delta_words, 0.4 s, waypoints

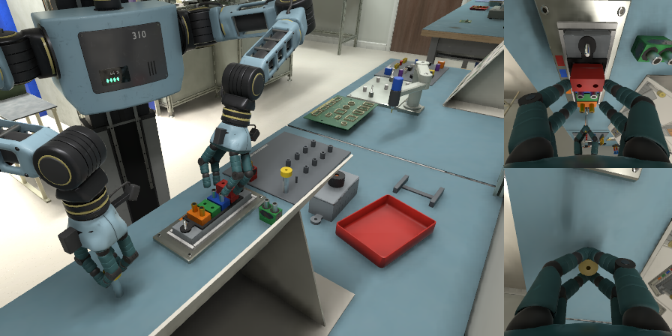R -244 449 397, 0 100 0, 89 0 -46, 0, tips 19 -3 130, 19 4 130, -19 4 130, -19 -2 129. L -74 428 612, -24 92 -32, 79 -1 -61, 41, tips 18 27 131, 19 -29 131, -19 -25 131, -19 25 131. Base. Camera 508, -1 53 85, 100 2 0

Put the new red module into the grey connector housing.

Rt500505498i500491495m500494497r500506497 L left 1 down 7 tipaway 0 close 15t500495499i500508498m500503500r500496499 B500500500
